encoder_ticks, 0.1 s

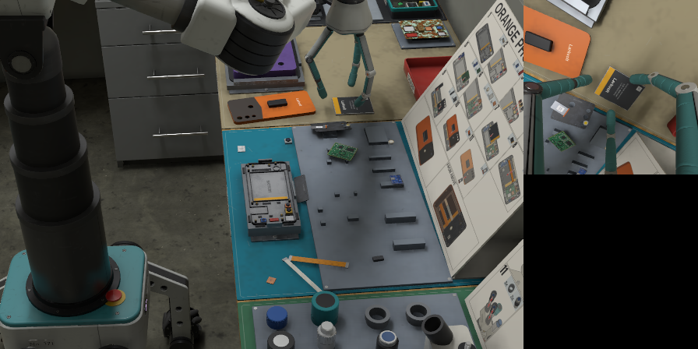R joints 66 8 -85 83 64 -88 72, 566 93 31, 0 1 -100, 100 4 0, 66, tips 0 -39 200, 34 20 200, -34 20 199. Torso joints 389. Base. Camera 343 -1325 958, 3 78 -62, 100 -5 0
2794,2138,1085,2993,2782,1044,2867,66,0,-39,200,34,20,200,-34,20,199,389,0,0,2048

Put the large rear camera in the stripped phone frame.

2796,2142,1087,3003,2785,1039,2865,65,0,-37,200,32,19,200,-33,19,199,389,0,0,2048
